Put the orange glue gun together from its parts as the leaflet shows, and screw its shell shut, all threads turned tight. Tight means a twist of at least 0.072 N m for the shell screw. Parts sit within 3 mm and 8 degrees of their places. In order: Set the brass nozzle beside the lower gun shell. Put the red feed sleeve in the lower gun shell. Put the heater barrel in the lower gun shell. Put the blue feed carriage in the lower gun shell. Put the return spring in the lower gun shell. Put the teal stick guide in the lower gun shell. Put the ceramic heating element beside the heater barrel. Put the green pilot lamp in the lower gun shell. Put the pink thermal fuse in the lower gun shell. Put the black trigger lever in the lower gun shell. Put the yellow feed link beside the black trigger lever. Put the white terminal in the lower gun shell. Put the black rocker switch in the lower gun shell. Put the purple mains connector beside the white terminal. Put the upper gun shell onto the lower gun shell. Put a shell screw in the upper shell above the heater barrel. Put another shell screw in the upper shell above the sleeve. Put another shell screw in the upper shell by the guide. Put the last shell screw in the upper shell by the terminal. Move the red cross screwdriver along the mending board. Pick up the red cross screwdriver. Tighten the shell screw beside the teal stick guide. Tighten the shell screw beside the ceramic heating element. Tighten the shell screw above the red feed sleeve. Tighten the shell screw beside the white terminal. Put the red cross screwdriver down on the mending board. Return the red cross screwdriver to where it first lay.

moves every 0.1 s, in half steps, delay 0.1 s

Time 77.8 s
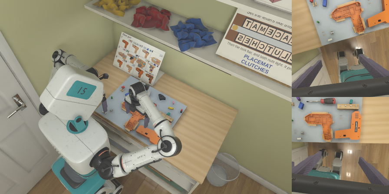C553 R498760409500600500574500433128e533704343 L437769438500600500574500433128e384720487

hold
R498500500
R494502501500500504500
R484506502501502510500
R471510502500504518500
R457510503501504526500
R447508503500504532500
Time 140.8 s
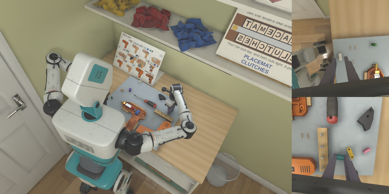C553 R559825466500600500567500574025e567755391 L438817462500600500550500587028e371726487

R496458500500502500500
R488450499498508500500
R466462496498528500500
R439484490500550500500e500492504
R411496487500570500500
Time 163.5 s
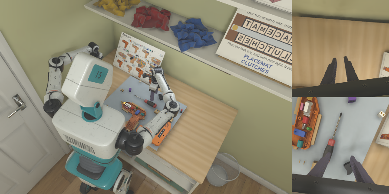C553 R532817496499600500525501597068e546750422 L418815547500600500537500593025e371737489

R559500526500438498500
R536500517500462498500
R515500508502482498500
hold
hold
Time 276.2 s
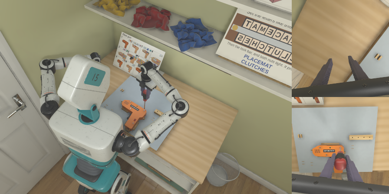C553 R510778464500600501585500448033e553724403 L425814519500600500599500513055e359736484

R500500500500388500500e500508504
R500500500500390500500
R498500500500390500500
R500500500500388500500
R500500500500388500500e500508504
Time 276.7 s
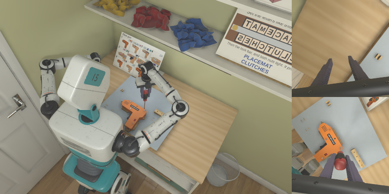C553 R510778464499600500588501547033e553727404 L425814519500600500599500513055e359736484

R500500500500390500500
R500500500502390500500
R500500500502388500500e500510504
R500500500500388500500e500496498
R500498500500390500500e498486498
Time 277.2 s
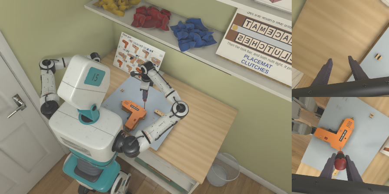C553 R510778464499600500503500600033e553729405 L425814519500600500599500513055e359736484

R500498500500392500500
R500500500500396500500e500502500
R500502500500406500500
R500500500502432500500
R500500500500458500500
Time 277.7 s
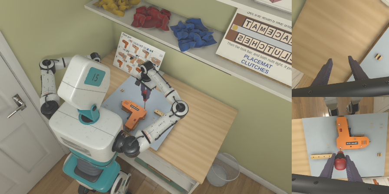C553 R510778464500600500421500562033e553729405 L425814519500600500599500513055e359736484

R500502500500480500500
R500504500
hold
hold
hold
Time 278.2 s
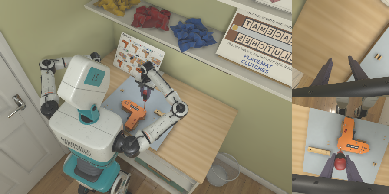C553 R510779464500600500414500551033e553730405 L425814519500600500599500513055e359736484

R498508500
R498516500
R500518500
R500514500500506500500
R500508500500544500500
R500502500500584500500e500488496
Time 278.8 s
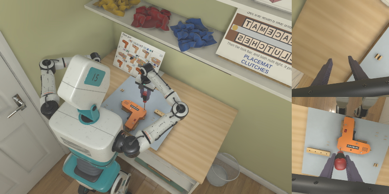C553 R510782464500600500417500556033e554732405 L425814519500600500599500513055e359736484

R502500502500602500500
R500500500500604500500
R500500500500604498500
R500500500500604498500e500488496
R500500502500604500500
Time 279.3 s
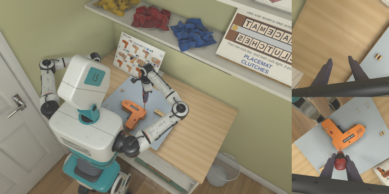C553 R510782464500600500497500600033e554729404 L425814519500600500599500513055e359736484

R500500502500604500500
R500502500500606498500e499486496
R500500500500606498500
R500498500502604500500
R502500500502604500500e499484496
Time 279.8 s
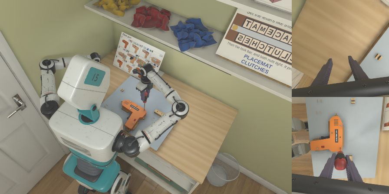C553 R510783464500600500582500557033e554726403 L425814519500600500599500513055e359736484

R500500502500604500500
R500498502500606498500
R500498502500606498500
R502498500502604500500e499486496
R500500500502604500500
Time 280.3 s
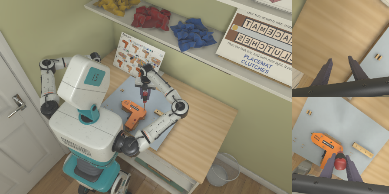C553 R510783464500600500593500463033e553723403 L425814519500600500599500513055e359736484

R500500500500606500500
R500500500500606500500e494480497
R500500500500604500500
R500498500502604500500
R500498500500604500500
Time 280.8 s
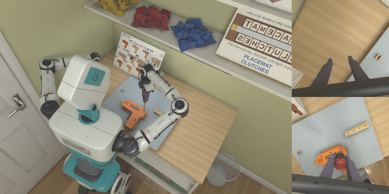C553 R510783464500600500521500402033e552719402 L425814519500600500599500513055e359736484

R500498500500606500500e494482497
R500500500500598500500
R500500500500560500500
R500500500500522500500
hold
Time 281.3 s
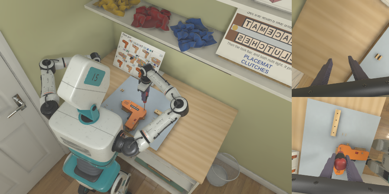C553 R510783464500600500448500415033e551716401 L425814519500600500599500513055e359736484

hold
R500492500500484500500
R500484500500462500500
R500488500500432500500
R500496500500406500500e502510502
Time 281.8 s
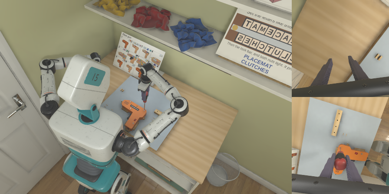C553 R510781464500600500465500406033e551717402 L425814519500600500599500513055e359736484

R500500500500392500500
R500500500500390500500
R500500500500390500500e503514504
R500500500500390500500
R500500500500390500500
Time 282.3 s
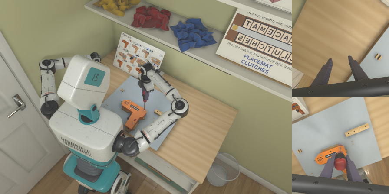C553 R510781464500600500560500420033e553721402 L425814519500600500599500513055e359736484

R500500500500390500500e501512504
R500500500500390500500
R498498500500390500500
R500500500500390500500e502510502
R500500500500390500500
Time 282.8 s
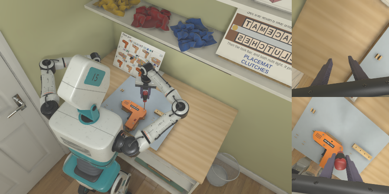C553 R510781464500600500599500511033e553724403 L425814519500600500599500513055e359736484

R500500500500390500500
R500500500500388500500e500508504
R500500500500388500500
R500498500502390500500
R500500500502390500500
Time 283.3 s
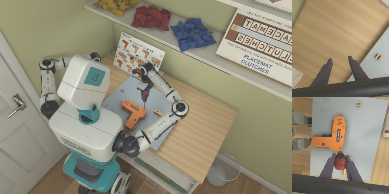C553 R510781464499600500540500591033e553728404 L425814519500600500599500513055e359736484

R500500500500390500500e500510504
R500500500500390500500
R500498500500390500500e500506502
R500500498500390500500
R500502500500396500500
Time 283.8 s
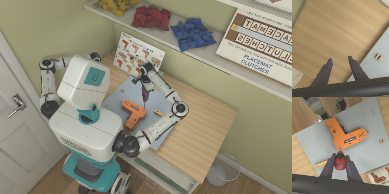C553 R510781464500600500442500581033e553730405 L425814519500600500599500513055e359736484

R500510500500426500500
R500516500500468500500
R500512500500530500500e502498496
R500506500500580500500e503490494
R500504500500604500500
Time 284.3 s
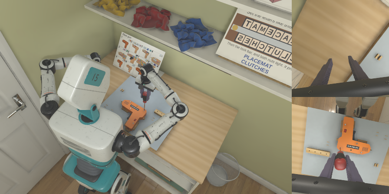C553 R510783464500600500424500565033e554731405 L425814519500600500599500513055e359736484

R500504500500608500500
R500504500500608500500e500490496
R500504500500608500500
R500504500500610500500
R500504500500610500500
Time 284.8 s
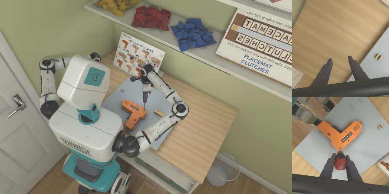C553 R510783464500600500513500599033e554729404 L425814519500600500599500513055e359736484

R500504500500608500500e498486498
R500504500500608500500
R500504500500610500500
R500504500500610500500
R500504502500608500500e499486496
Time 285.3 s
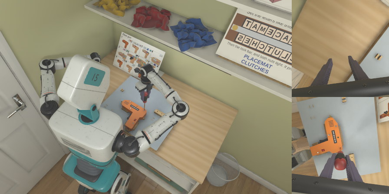C553 R510783464500600501591500540033e554727403 L425814519500600500599500513055e359736484

R500504502500608500500
R500504500500608500500
R500504500500608500500e498488498
R500504500500608500500
R500504500500610500500
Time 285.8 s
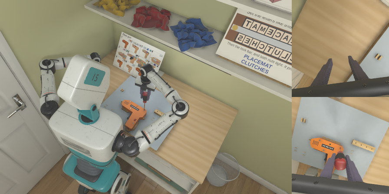C553 R510783464500600500583500444033e553723403 L425814519500600500599500513055e359736484

R500504500500610500500e496484498
R500504500500608500500
R500504500500608500500
R500504500500608500500e496488498
R500504500500608500500
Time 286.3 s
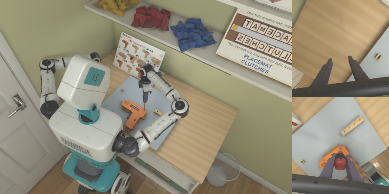C553 R510783464500600500497500400033e552719402 L425814519500600500599500513055e359736484

R500504500500602500500e494482497
R500504500500564500500
R500504500500524500500
hold
hold
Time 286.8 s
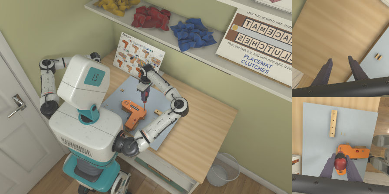C553 R510783464500600500441500419033e552717401 L425814519500600500599500513055e359736484

R500496500500482500500
R500488500500462500500
R500488500500432500500
R500496500500404500500
R500500500500392500500e501512504
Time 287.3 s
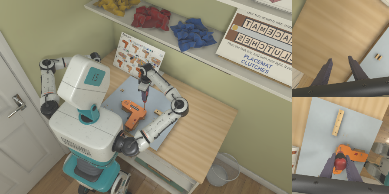C553 R510781464500600500476500403033e552719402 L425814519500600500599500513055e359736484

R500500502500390500500
R500498500498390500500
R500500500498390500500e501512504
R500500500500390500500
R500500500500390500500
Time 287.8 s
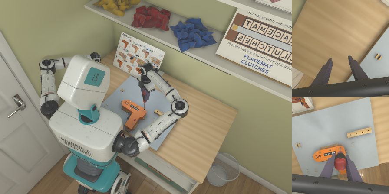C553 R510781464500600500571500430033e553723403 L425814519500600500599500513055e359736484

R500500500500390500500
R500500500500390500500e502510502
R500498500500390500500
R500500500500388500500
R500500500500388500500e502510502
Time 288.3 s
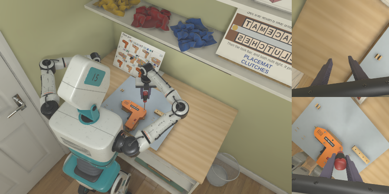C553 R510781464500600500597500526033e553727404 L425814519500600500599500513055e359736484

R500500500500390500500
R500500500500390500500
R500500500500390500500e500506502
R500500500500390500500
R500498500500390500500
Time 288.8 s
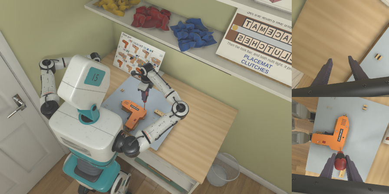C553 R510781464500600500527500596033e553729405 L425814519500600500599500513055e359736484

R500500500500390500500
R500500500500390500500e500506502
R500500500500388500500
R500500500500394502500
R500508500500426502500
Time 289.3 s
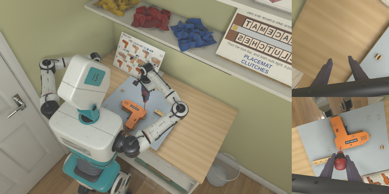C553 R510781464500600500431500572033e553732406 L425814519500600500599500513055e359736484

R500514500
R500510500500530500500e502496496
R500504500500580500500
R500504500500602500500
R500504500500606500500
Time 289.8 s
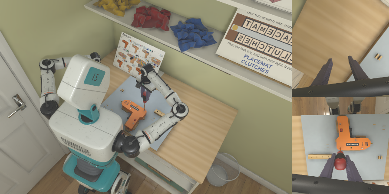C553 R510783464500600500442500582033e554732405 L425814519500600500599500513055e359736484

R500504500500606500500e500490496
R500504500500608500500
R500504500500608500500
R500504500500606500500e498490500
R500504500500606500500
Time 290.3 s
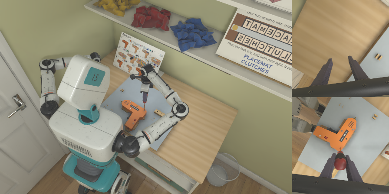C553 R510783464499600500537500593033e554729404 L425814519500600500599500513055e359736484

R500504500500608500500
R500504500500608500500e498488498
R500504500498606500500
R500504500500606500500
R500504500500608500500
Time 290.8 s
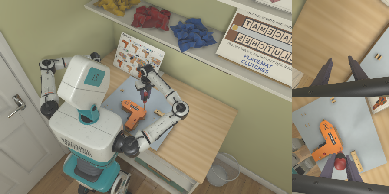C553 R510783464500600500598500520033e554727403 L425814519500600500599500513055e359736484

R500504500500608500500e496484500
R500504500498606500500
R500504500500606500500
R500504500500606500500
R500504500500608500500e496484498
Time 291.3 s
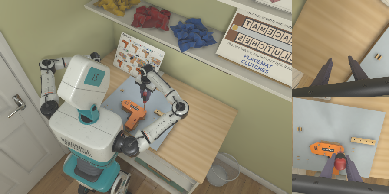C553 R510783464500600501570500428033e553724403 L425814519500600500599500513055e359736484

R500504500500608500500
R500504500500606500500
R500504500500606500500
R500504500500606500500e496486498
R500504500500598500500
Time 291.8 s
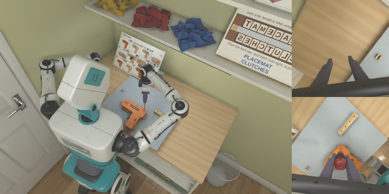C553 R510783464500600500477500403033e552720402 L425814519500600500599500513055e359736484

R500504500500562500500
hold
R500504500500504500500
hold
hold
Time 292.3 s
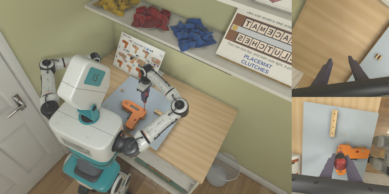C553 R510783464500600500443500418033e552719402 L425814519500600500599500513055e359736484

R500496500500482500500
R500488500500462500500
R500488500500432500500e500502502
R500496500500404500500e502506502
R500500500500392500500
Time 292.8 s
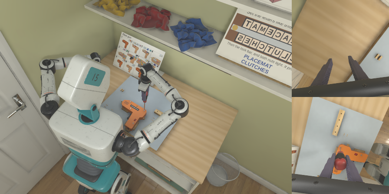C553 R510781464500600500478500403033e552720402 L425814519500600500599500513055e359736484

R500500500500390500500
R500500500498390500500e501514504
R500500500498390500500
R500498500500390500500e502510502
R500500500500390500500
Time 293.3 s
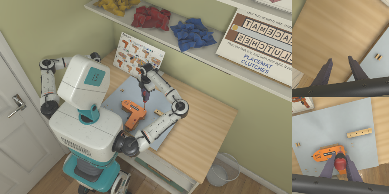C553 R510782464500600500572500431033e553724403 L425814519500600500599500513055e359736484

R500500500500388500500
R500500502500388500500e502510502
R500498502500390500500
R500498500500390500500
R500500498500390500500e502510500
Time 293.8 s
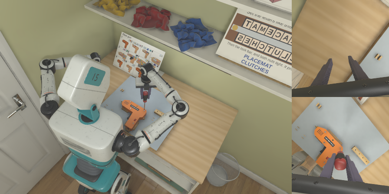C553 R510781464500600500596500528033e553727404 L425814519500600500599500513055e359736484

R500500500500390500500
R500500500500390500500
R500500500500390500500e500510504
R500500500500390500500
R500500500502388500500
